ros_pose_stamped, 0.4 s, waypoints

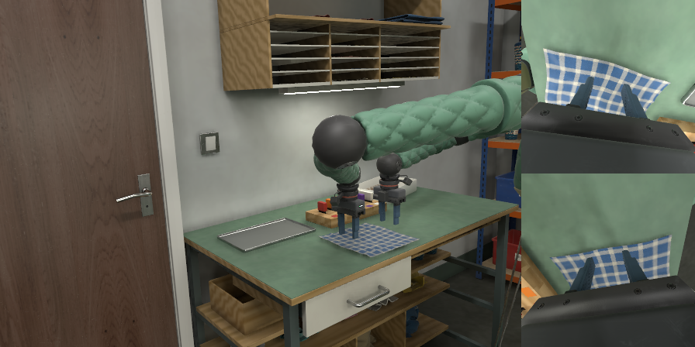R 554 199 848, 0 -1 -100, -100 -1 0, 50. L 554 413 849, 0 0 -100, 100 2 0, 50. Base. Camera -427 1423 1346, 81 -55 -19, -57 -82 -6
right_pose: {position: {x: 0.5544, y: 0.1993, z: 0.8483}, orientation: {x: 0.712, y: -0.702, z: 0.000, w: 0.003}}
right_gripper: {position: 0.0504}
left_pose: {position: {x: 0.5535, y: 0.4129, z: 0.8487}, orientation: {x: 0.702, y: 0.713, z: -0.001, w: 0.002}}
left_gripper: {position: 0.0505}
base: {forward: 0.0000, left: 0.0000, turn_left: 0.000}

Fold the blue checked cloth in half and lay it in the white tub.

right_pose: {position: {x: 0.5541, y: 0.2110, z: 0.8450}, orientation: {x: 0.712, y: -0.702, z: 0.000, w: 0.002}}
left_pose: {position: {x: 0.5534, y: 0.4238, z: 0.8452}, orientation: {x: 0.702, y: 0.713, z: 0.000, w: 0.002}}
